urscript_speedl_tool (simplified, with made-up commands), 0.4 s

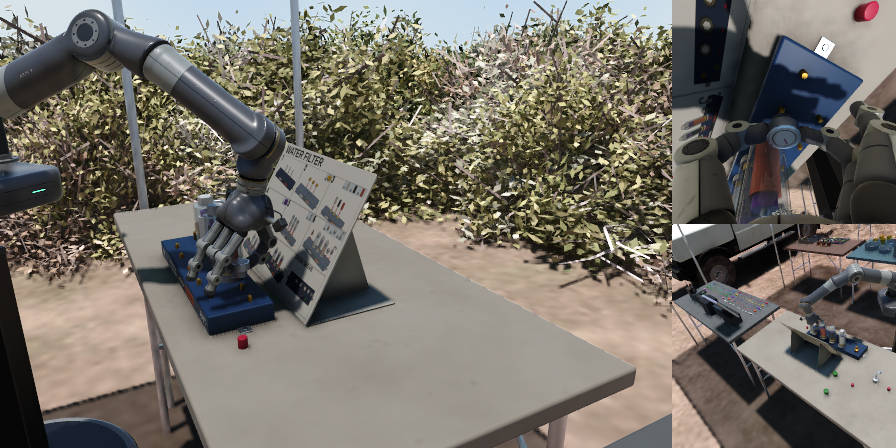R -210 430 1029, -21 98 6, -65 -10 -76, 34, tips 0 -30 157, 30 95 176, 0 27 159, -30 94 176. Base. Camera 518, -1 31 95, 100 2 0

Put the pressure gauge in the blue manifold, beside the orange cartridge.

speedl(in_tool([0.009, -0.004, 0.037, 0.00, 0.00, -0.03]), a=5)
rq_move(223)
set_thumb([0.000, 0.000, 0.000])
set_index([0.000, 0.000, 0.000])
set_middle([0.000, 0.000, 0.000])
set_ring([0.000, 0.000, 0.000])
set_base([0.000, 0.000, 0.000])
